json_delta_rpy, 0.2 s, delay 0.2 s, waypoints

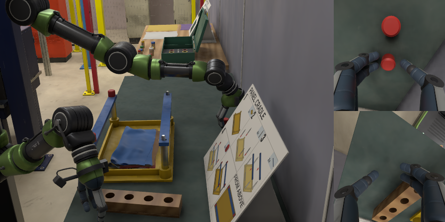R 421 -385 63, 0 0 -100, -59 81 0, 41, tips 0 -30 145, 12 29 147, -12 29 146. L 817 175 21, 0 0 -100, 96 27 0, 40, tips 0 29 145, 12 -28 147, -12 -28 146. Base. Camera 671 -1145 668, -7 91 -40, 100 6 -4

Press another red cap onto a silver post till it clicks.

{"right": {"position": {"x": 0.4, "y": 0.0, "z": 0.8}, "thumb": {"thumb_x": 0.0, "thumb_y": 0.4, "thumb_z": 0.1}, "index": {"index_x": 0.0, "index_y": 0.4, "index_z": 0.1}, "middle": {"middle_x": 0.0, "middle_y": 0.1, "middle_z": -0.1}}, "left": {"position": {"x": -0.7, "y": -0.1, "z": 1.0}, "grip": 0.17, "thumb": {"thumb_x": 0.0, "thumb_y": -9.3, "thumb_z": -1.1}, "index": {"index_x": 0.0, "index_y": 9.0, "index_z": -1.1}, "middle": {"middle_x": 0.0, "middle_y": 7.7, "middle_z": -0.5}}, "base": {"forward": -0.1, "left": -0.4, "turn_left": 0.0}}
